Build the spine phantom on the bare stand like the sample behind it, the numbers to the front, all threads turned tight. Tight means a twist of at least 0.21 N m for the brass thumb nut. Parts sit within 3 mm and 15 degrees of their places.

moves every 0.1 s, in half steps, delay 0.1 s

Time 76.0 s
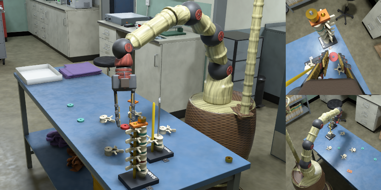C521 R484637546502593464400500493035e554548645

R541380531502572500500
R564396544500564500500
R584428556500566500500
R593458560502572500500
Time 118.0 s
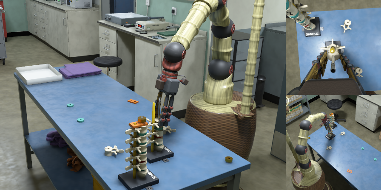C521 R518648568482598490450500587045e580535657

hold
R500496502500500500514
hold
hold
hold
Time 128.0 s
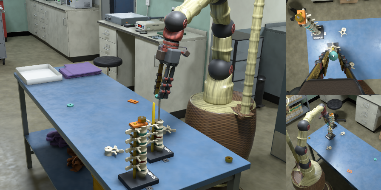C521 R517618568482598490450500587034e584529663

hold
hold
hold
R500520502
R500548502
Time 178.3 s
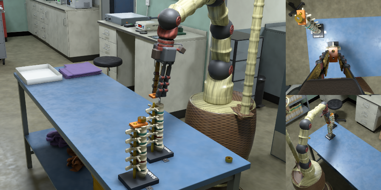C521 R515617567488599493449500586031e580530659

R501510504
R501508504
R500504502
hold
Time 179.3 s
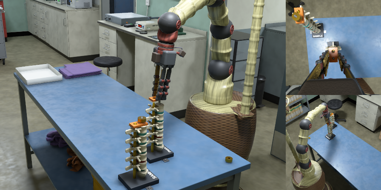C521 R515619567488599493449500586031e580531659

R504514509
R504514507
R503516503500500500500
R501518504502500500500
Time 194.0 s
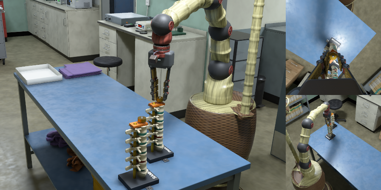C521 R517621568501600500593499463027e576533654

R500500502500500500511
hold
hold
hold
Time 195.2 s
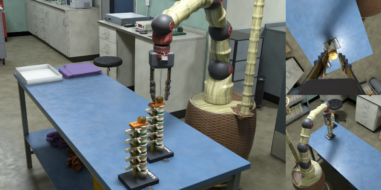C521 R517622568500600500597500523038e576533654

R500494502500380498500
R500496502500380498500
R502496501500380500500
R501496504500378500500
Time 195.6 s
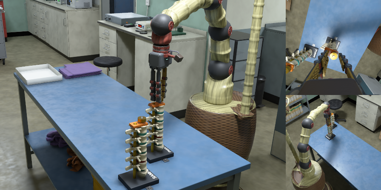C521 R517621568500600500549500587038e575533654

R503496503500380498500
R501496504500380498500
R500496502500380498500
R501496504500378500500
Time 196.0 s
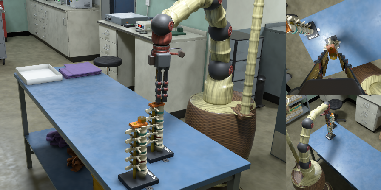C521 R517621568500600500468500595038e575533654

R503498503500380500500
R503496503500380500500
R502496501500380498500
R500496502500378498500
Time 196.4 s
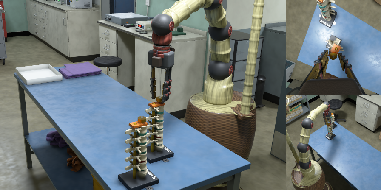C521 R517621568500600501408499540038e576533654

R500498502500380498500
R501496504498380500500
R503496503498380500500
R503496503500378500500
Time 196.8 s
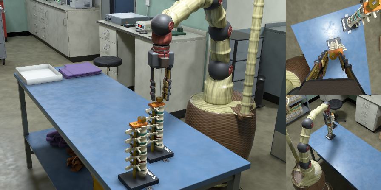C521 R517621568500600500409500459038e576533654

R502496501500380498500
R500496502500380498500
R501496504500380500500
R501496504500378500500
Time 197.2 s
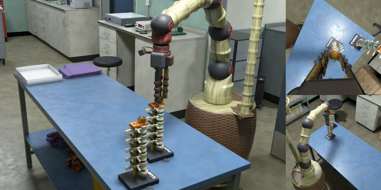C521 R517621568500600500469500405038e575533654

R503496503500380500500
R500496502500380498500
R502496501500388498500
R500496502498426499500
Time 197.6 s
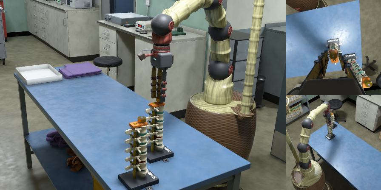C521 R517621568500600500549500413038e576533654

R503496503498468500500
hold
hold
hold
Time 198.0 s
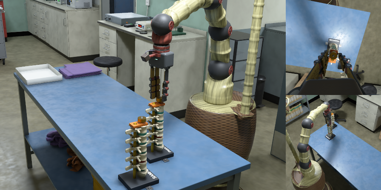C521 R517621568500600500568500427038e576533654

R500498502500500500478
hold
hold
hold
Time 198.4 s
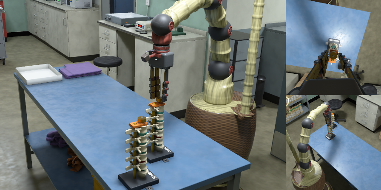C521 R517621568500600500568500427037e576533654

hold
hold
hold
hold
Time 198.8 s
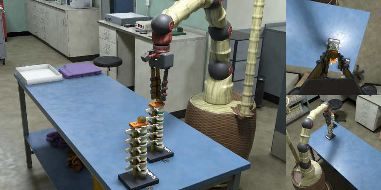C521 R517621568500600500568500427027e576533654

R501496504500526500500
R501496504500570500500
R501496504500606500500
R503496503500618502500
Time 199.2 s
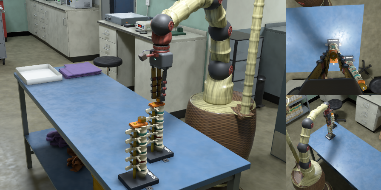C521 R517621568500600500543500410027e576533654

R502496501500620502500
R502496501500620502500
R502496501500620500500
R502496501500620500500
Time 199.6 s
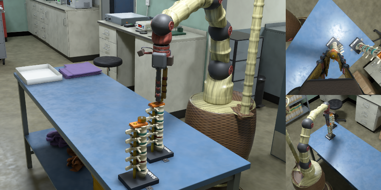C521 R517621568500600500463500407027e576533654

R502496501500622502500
R502496500500622502500
R502496500500622502500
R500496500500620500500
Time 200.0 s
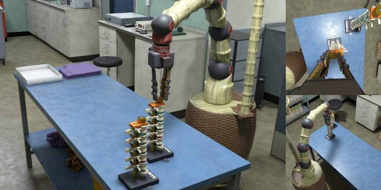C521 R517621568500600501406500465027e576533654

R500496500498620500500
R500496500499620502500
R500496500499622502500
R500496500500622502500
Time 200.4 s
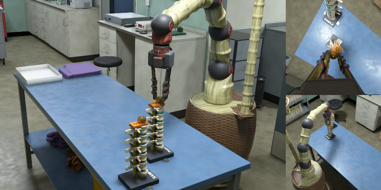C521 R517621568501600500411500546027e575533654

R498496500500622502500
R498496500501620504500
R498496500501620504500
R498496500501620504500
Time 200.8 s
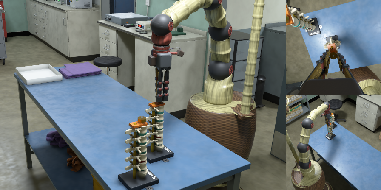C521 R517622568501600500474500597027e575533653

R498496500501622504500
R499496502501622504500
R499496502500620502500
R499496502500620502500
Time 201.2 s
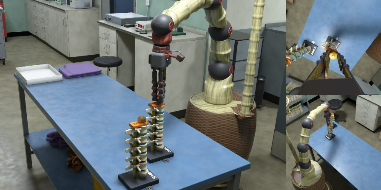C521 R517622568501600500555500584027e575533653

R499496502500620502500
R499496504500622502500
R499496504500622502500
R499496504502620501500
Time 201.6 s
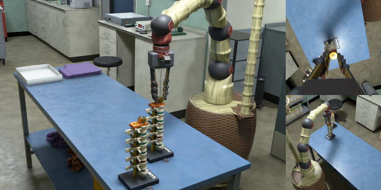C521 R517622567501600499599499516027e575533654

R501496504502596501500
R501496504502552501500
R501496504500516502500
hold
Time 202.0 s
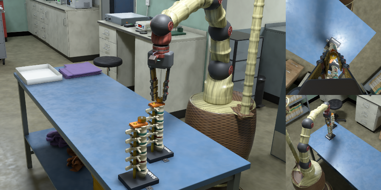C521 R517622568501600500593499463027e575533654

hold
R501496504500500502511
hold
hold
hold
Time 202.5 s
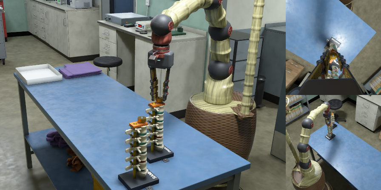C521 R517622568501600500593499463028e575533654

hold
hold
R502496501500492500500
R500496502500454500500
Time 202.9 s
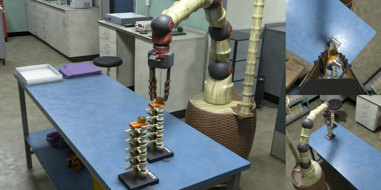C521 R517622568500600500593500463038e576533654

R501496504500410500500
R501496504500384498500
R503496503500380498500
R502496501500380498500
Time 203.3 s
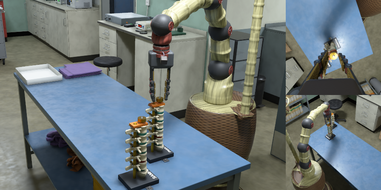C521 R517622568500600500597500523038e575533654

R502496501500380500500
R501496504500380500500
R501496504500380500500
R501496504500380498500
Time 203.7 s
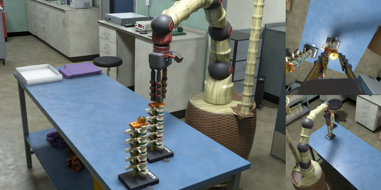C521 R517622568500600501549500587038e576533653

R502496501500380498500
R501496504500380498500
R503496503500378498500
R501496504500378500500
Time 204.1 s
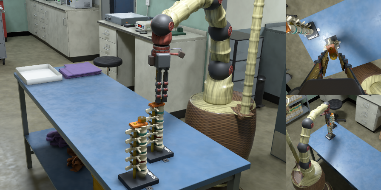C521 R517621568500600501469500595038e575533653

R502496501498380500500
R502498501500380498500
R501496504500380498500
R500498502500380500500
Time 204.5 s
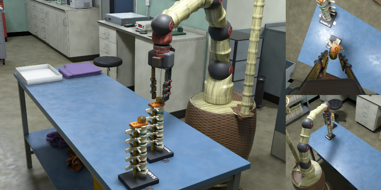C521 R517622568500600500409500541038e576533654

R501496504498380500500
R503496503500378500500
R501494504500378498500
R502496501500380498500
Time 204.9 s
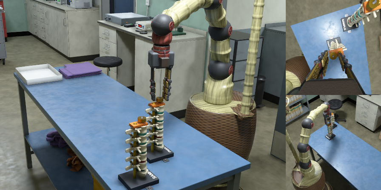C521 R517621568500600500409500459038e576533654

R500498502500380498500
R502498501500380500500
R503496503498380500500
R503496503498380500500
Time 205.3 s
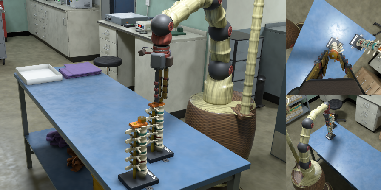C521 R517622567500600500468500405038e575533653

R501496504500380498500
R500496502500380498500
R500496502500386498500
R501496504498424500500
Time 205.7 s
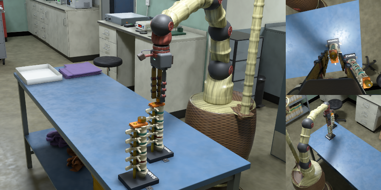C521 R517622567501600500548500412038e575533653

R503496503
hold
hold
hold
R501496504500500500478
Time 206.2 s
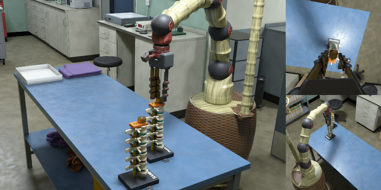C521 R517622568500600500567500426038e576533654

hold
hold
hold
hold
hold
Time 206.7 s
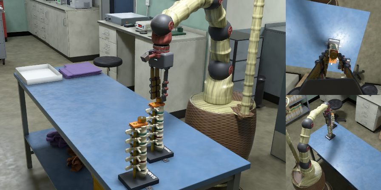C521 R517622568500600500567500426030e576533654

hold
hold
hold
hold
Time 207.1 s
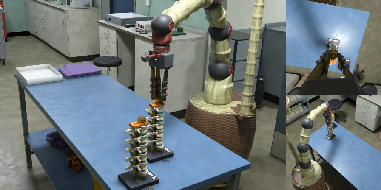C521 R517622568500600500567499426027e576533654

R501496504500526500500
R501496504500570502500
R501496504500604502500
R501496504500618502500
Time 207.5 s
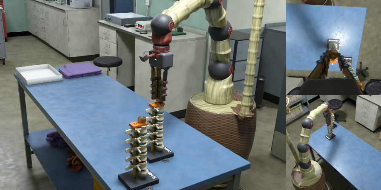C521 R517622568500600500551500414027e576533654

R501496504502620500500
R501496504502622500500
R501496504502622501500
R501496504500620502500
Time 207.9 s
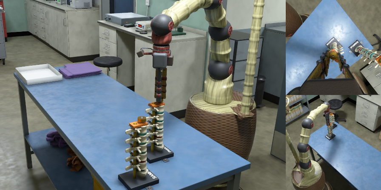C521 R517622568500600499472500404027e576533654

R502496501500620502500
R502496501500620500500
R502496501500620500500
R502496501500622500500
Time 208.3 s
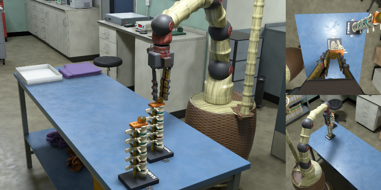C521 R517622568500600500410500456027e576533654

R500496502500622502500
R500496500500620502500
R500496500499620502500
R500496500499620502500
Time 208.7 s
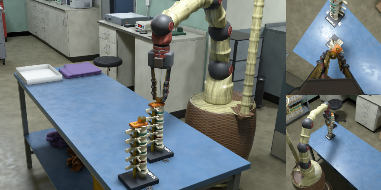C521 R517622568500600501407500537027e575533653

R500496500499622502500
R500496500500622502500
R500496500500622502500
R500496500501620504500
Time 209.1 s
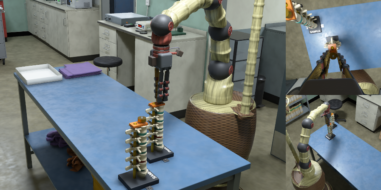C521 R517622568501600500465500594027e575533653

R500496500501620504500
R498496500500620502500
R498496500499620502500
R498496500500620502500
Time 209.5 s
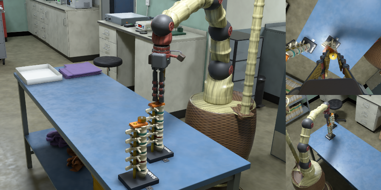C521 R517622568501600501545499589027e575533653

R498496500500622502500
R499496502500622502500
R499496502500620502500
R499496502501620504500
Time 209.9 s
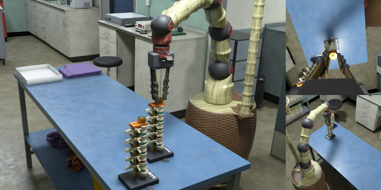C521 R517622568501600500597499526027e575534653

R499496502501596504500
R499496502500552502500
R499496502499516502500
hold
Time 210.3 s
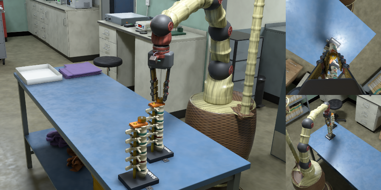C521 R517622568501600500593499464027e575534653

hold
R499496502500500502511
hold
hold
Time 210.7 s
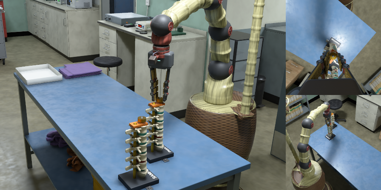C521 R517622568501600500593499462027e575533653

hold
hold
hold
R503496503500492500500
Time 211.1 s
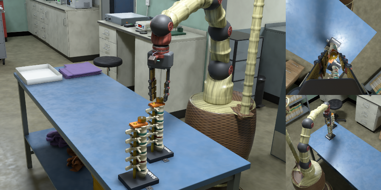C521 R517622568500600500593500463038e575533653

R503496503500452500500
R501496504500410500500
R503496503498384500500
R503496503500380498500
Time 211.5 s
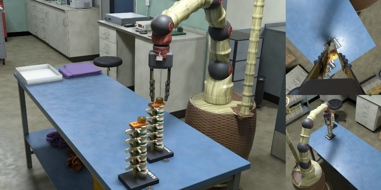C521 R517622568500600500600500502038e575533653

R503496503500380498500
R500496502500380498500
R500496502500380500500
R501496504500380500500
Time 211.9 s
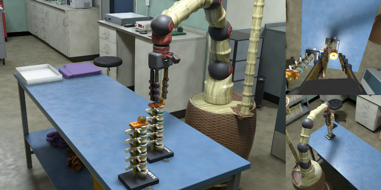C521 R517622568500600500566500575038e575533654

R503496503500380498500
R501496504500380498500
R500496502500380498500
R500498502500378500500
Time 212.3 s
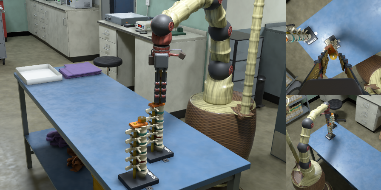C521 R517622568500600500489500599038e575533653

R502498501498378500500
R503496503498380499500
R501494504500380498500
R501496504500380500500
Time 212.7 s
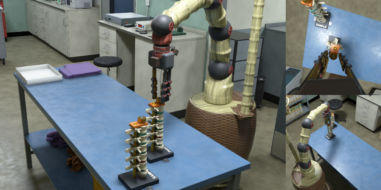C521 R517622568500600500419500559038e576533654

R500498502500380500500
R502496501500380500500
R503496503500380500500
R503496503500378500500
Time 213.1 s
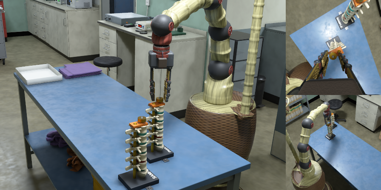C521 R517622568500600500402500480038e575533654

R501496504500378498500
R500496502500380498500
R500498502500380498500
R502496501498380500500
